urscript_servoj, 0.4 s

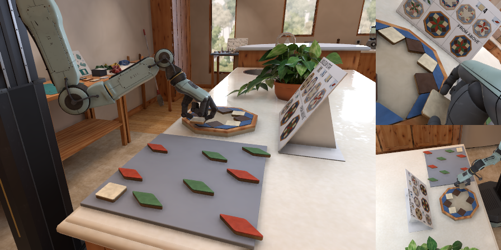R joints -27 3 114 -20 -85 30, 542 174 968, 0 -1 -100, 99 -13 0, 30, tips 22 23 130, 22 90 131, 8 54 77, -14 50 68. Torso joints 772. Base. Camera 692 -722 1297, -20 91 -36, 98 20 -3
servoj([-0.4722, 0.0441, 1.9818, -0.3534, -1.4772, 0.5301])
rq_move(189)
set_thumb([0.022, 0.023, 0.130])
set_index([0.022, 0.090, 0.131])
set_middle([0.008, 0.054, 0.077])
set_ring([-0.014, 0.050, 0.068])
set_torso([0.772])
set_base([0.000, 0.000, 0.0000])

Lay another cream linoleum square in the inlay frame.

servoj([-0.6133, 0.1207, 1.8662, -0.4210, -1.4946, 0.6743])
rq_move(222)
set_thumb([0.022, 0.028, 0.128])
set_index([0.023, 0.083, 0.129])
set_ring([-0.014, 0.052, 0.067])
set_base([0.000, 0.000, 0.0001])
